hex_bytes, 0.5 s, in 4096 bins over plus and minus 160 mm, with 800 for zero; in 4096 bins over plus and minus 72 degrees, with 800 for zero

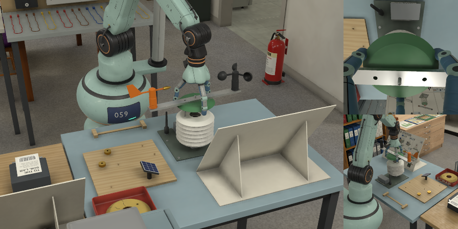R 85 784 1476, 1 100 0, 99 -1 -15, 128, tips 0 -74 148, 62 35 147, -61 34 147. Base. Camera 979, 0 49 87, 100 0 0

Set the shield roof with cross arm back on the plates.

7F28048658407F980B34B8008008008008008007FF7F0800800800800
